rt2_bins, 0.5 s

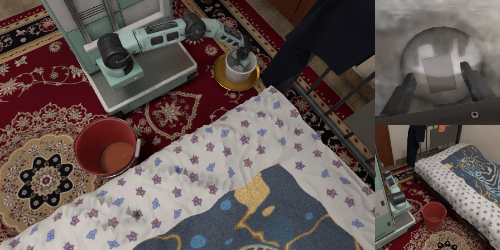R 396 543 52, -1 8 -100, 98 17 0, 66. Camera 1024 -233 1364, -33 21 -92, 53 85 0

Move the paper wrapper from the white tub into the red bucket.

0 128 128 109 128 128 128 101
